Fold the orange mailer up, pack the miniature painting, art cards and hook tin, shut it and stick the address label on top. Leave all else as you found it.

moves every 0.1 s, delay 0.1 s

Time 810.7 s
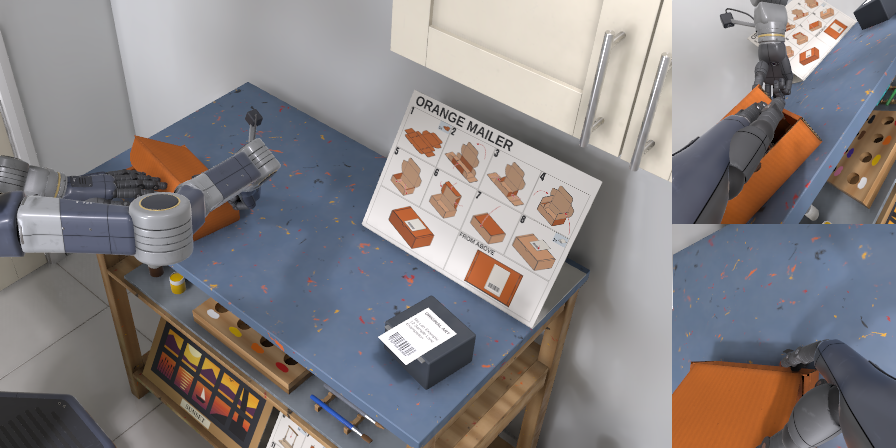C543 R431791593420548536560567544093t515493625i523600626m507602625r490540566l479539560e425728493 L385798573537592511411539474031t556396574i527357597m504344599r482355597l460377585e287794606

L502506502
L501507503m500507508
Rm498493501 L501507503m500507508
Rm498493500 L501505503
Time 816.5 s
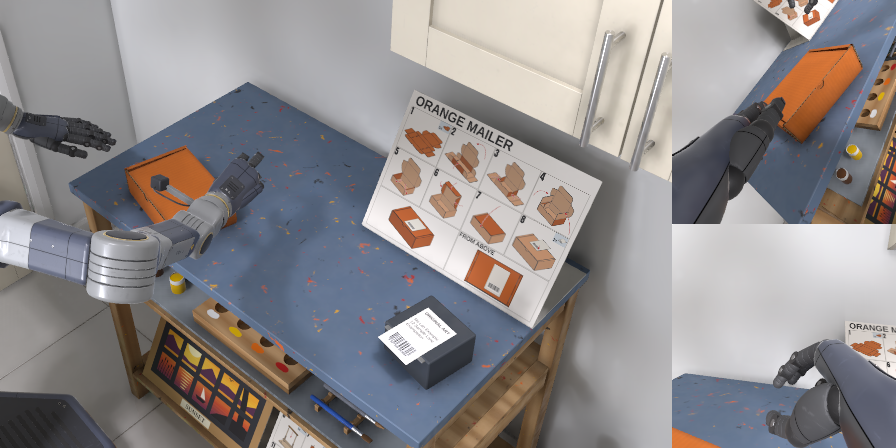C543 R444773579500560580565439546032t515527624i524567625m506580626r491540566l479539560e417718463 L350791611520598504404520482030t556396574i527357597m504346602r482355597l460377585e242770622

R510497494507501483500t500503499i500498499m500497499r499500499 L483496527499502501500
R510497494507501483500t501514496i499493498m500495498r500501498l500500498e501515500 L484495527499502501500
R510497493508501483500t500499500i500501500m500496500r500501500l501500500e502514502 L485496524500502501500
R510498494508501483500 L487497521500502501500
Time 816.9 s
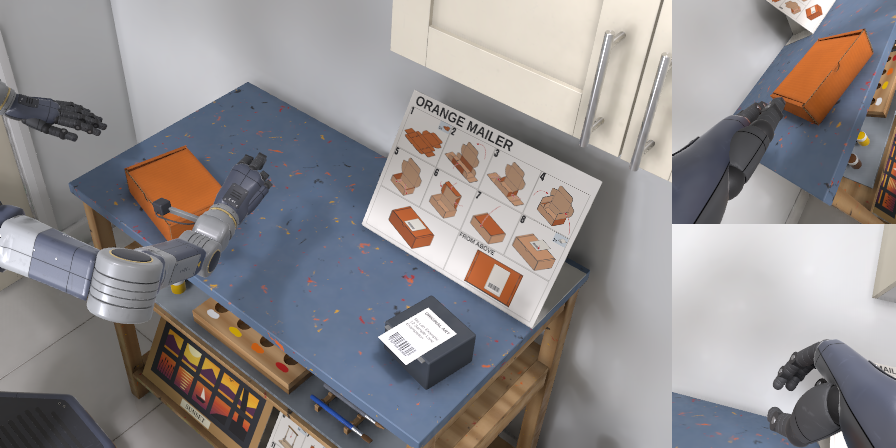C543 R450772577516549586547420537019t515534623i523563624m506572624r490540565l478539559e417726461 L343789623519598503403519485030t556396574i527357597m504346602r482355597l460377585e232759621

R511498494507501484500m500497501r500500501l500500501 L489497517e493486499
R510497495507501485500m500497500 L492497512500501501500
R505498497504501490500 L495499506
hold
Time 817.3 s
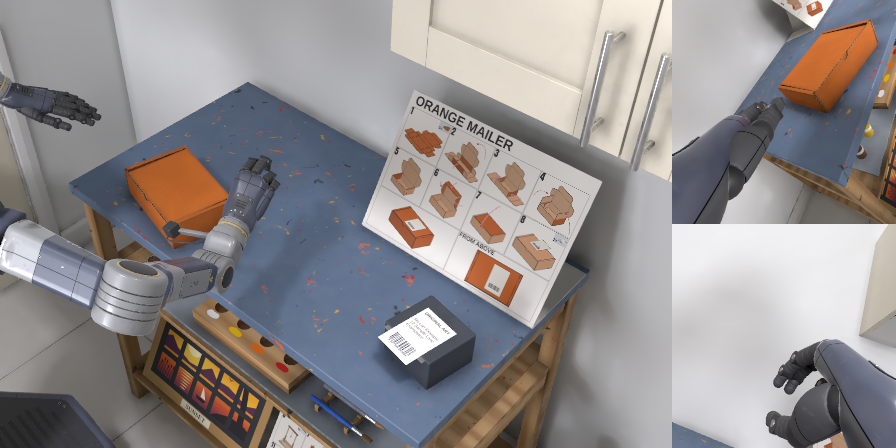C543 R455771575527535590527408528026t515526624i524568625m506568625r490540566l479539560e417733462 L339788630517598502402517488030t556396574i527357597m504346602r482355597l460377585e227753620

R500499499501500500500
hold
hold
hold
hold
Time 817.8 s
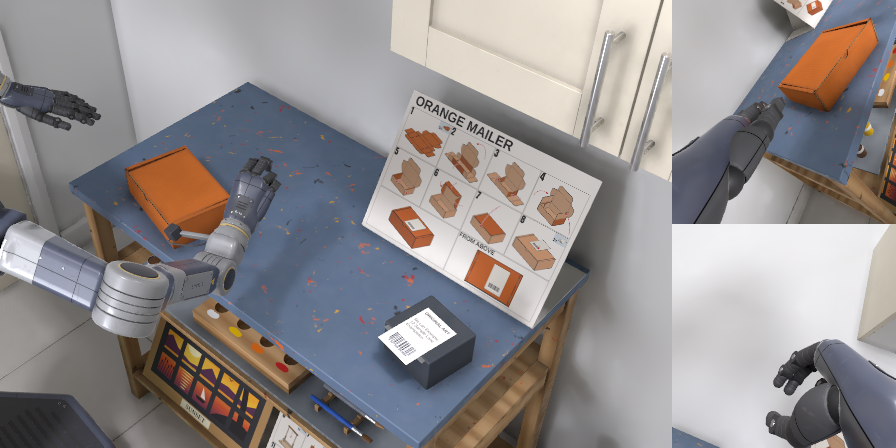C543 R455770575527534590526407527026t515526624i524568625m506567625r490540566l479539560e417734462 L339788630517599502402517487030t556396574i527357597m504346602r482355597l460377585e227753620

hold
R500499499 L500499499
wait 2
L499500499
hold
B500497499
B498489497
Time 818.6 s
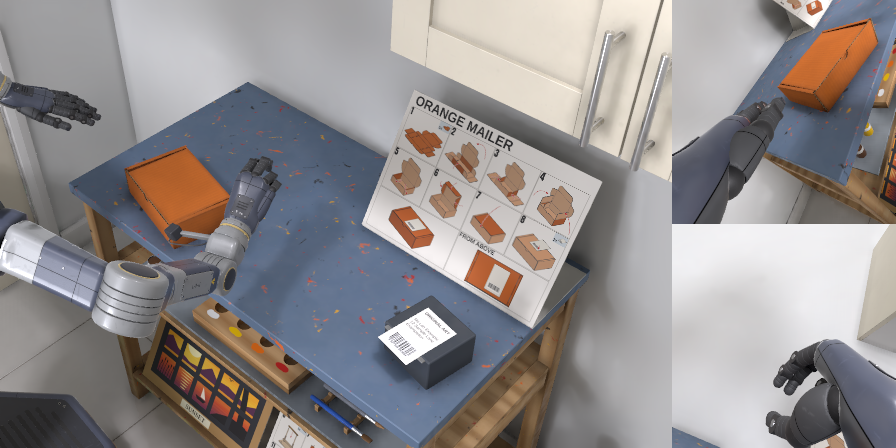C543 R455770574527534590526407527026t515526624i524568625m506567625r490540566l479539560e417734462 L339788630517599502402517487030t556396574i527357597m504346602r482355597l460377585e227753620

B496478493
B495467489
B493457485
B491449483
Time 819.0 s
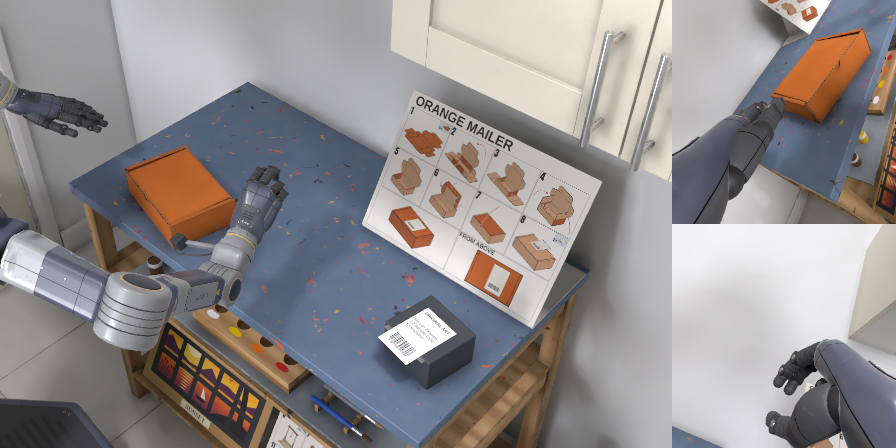C543 R461770565529534589526407527026t515526624i524568625m506567625r490540566l479539560e421734452 L345789622517598502402518489030t556396574i527357597m504346602r482355597l460377585e234753614

B490443481
B490439479
B490437479
B489437479
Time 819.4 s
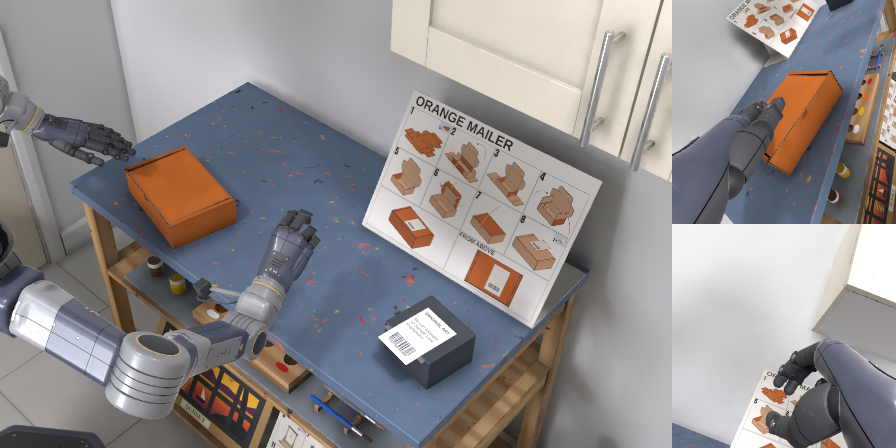C543 R477770533535534587528407525026t515526624i524568625m506567625r490540566l479539560e430734424 L365788597517598501402517495030t556396574i527357597m504346602r482355597l460377585e253753597

B489440480
B491444481
B492451483
B493459486
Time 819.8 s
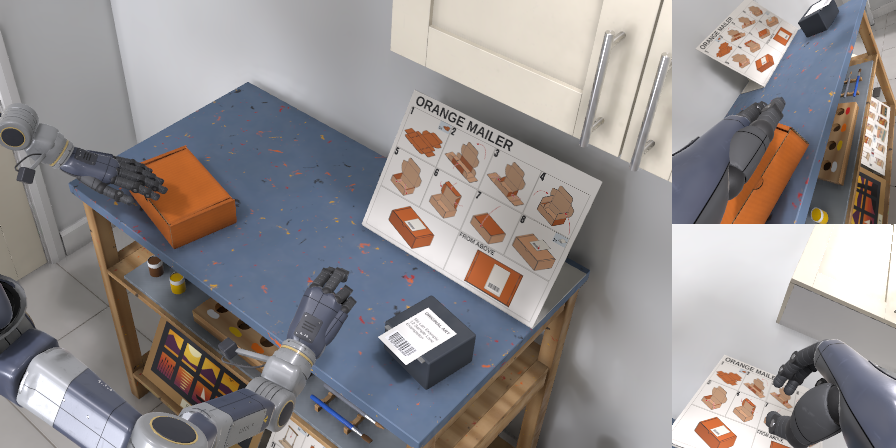C543 R492770498540534585530407523026t515526624i524568625m506567625r490540566l479539560e438734393 L384788569517599500401517501030t556396574i527357597m504346602r482355597l460377585e272753576

B495468489
B497479493
B499491497
hold
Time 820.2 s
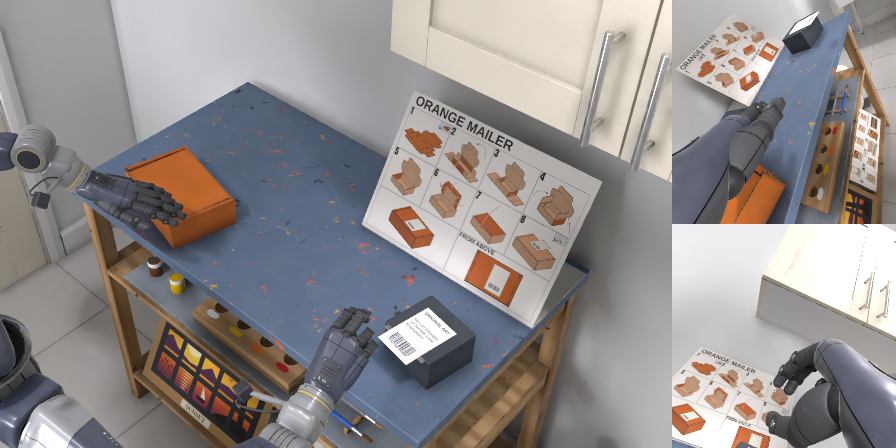C543 R499771479543534584531407522026t515526624i524568625m506567625r490540566l479539560e442734376 L394788554517599500402517505030t556396574i527357597m504346602r482355597l460377585e282753565

hold
hold
hold
hold
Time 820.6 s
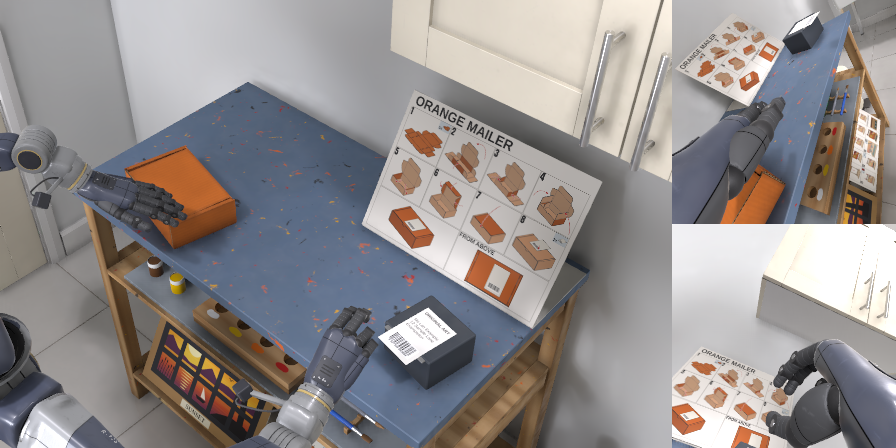C543 R499770480543534584530407522026t515526624i524568625m506567625r490540566l479539560e442734376 L394789555517598499402517505030t556396574i527357597m504346602r482355597l460377585e283753565

hold
hold
hold
R501509501e500512502
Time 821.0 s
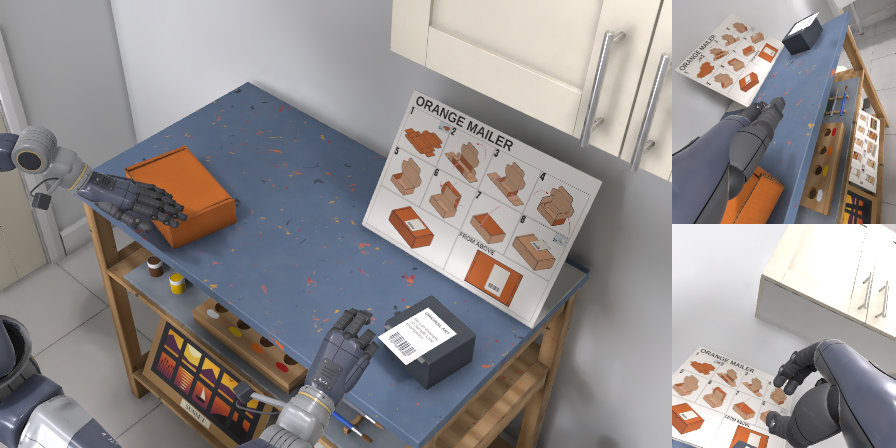C543 R499770479543534584530407522026t515526624i524568625m506567625r490540566l479539560e442734376 L394788554517599499402517505030t556396574i527357597m504346602r482355597l460377585e283753565

R505520501e499524504
R508529502
R509535503
R509537504e502530517
